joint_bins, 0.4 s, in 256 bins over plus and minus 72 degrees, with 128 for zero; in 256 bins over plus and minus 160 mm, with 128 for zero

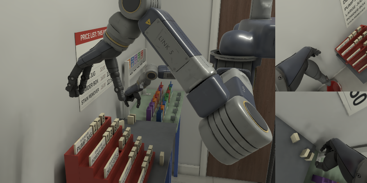R joints 51 60 -80 77 34 -61 20, 613 -318 98, 1 -23 -97, 100 8 -1, 25, tips 15 19 124, 15 75 125, 6 43 74, -10 40 66, -21 39 60. L joints 92 88 -44 104 92 -99 11, 373 417 412, 0 0 -100, -100 0 0, 96, tips 15 12 123, 21 -106 124, 4 -106 125, -13 -107 122, -28 -104 102. Torso joints 635. Base. Camera 44 961 610, 37 -88 -30, -92 -39 0

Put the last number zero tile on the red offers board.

128 126 125 125 126 133 130 67 128 128 128 128 128 128 128 128 128 128 128 128 128 128 128 128 128 128 128 128 128 128 255 128 128 128 128 128 128 128 128 128 128 128 128 128 128 128 127 128 128 128
